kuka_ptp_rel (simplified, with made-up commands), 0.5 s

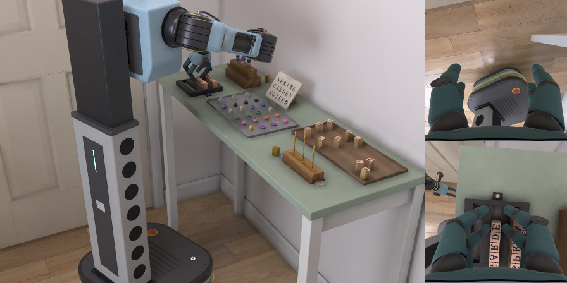R joints 69 14 -90 97 63 -60 101, 420 123 869, 14 45 -88, 96 -28 1, 24, tips 19 -20 131, 19 20 131, -19 18 130, -19 -18 130. L joints 15 48 -102 63 -155 14 44, 145 378 464, 0 0 -100, 87 -49 0, 112, tips 19 66 131, 19 -66 131, -19 -66 131, -19 66 131. Torso joints 695. Base. Camera -977 -1303 1626, 64 61 -47, 69 -73 -1

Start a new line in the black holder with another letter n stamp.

R: PTP_REL {A1 4.18, A2 8.15, A3 2.97, A4 10.12, A5 2.52, A6 -4.27, A7 5.15}
R: SET_ring({ring_x 0.0, ring_y -1.3, ring_z -0.1})
L: PTP_REL {A1 -0.06, A2 -0.21, A3 0.02, A4 -0.29, A5 0.00, A6 -0.04, A7 0.02}
SET_torso({t1 1.0})
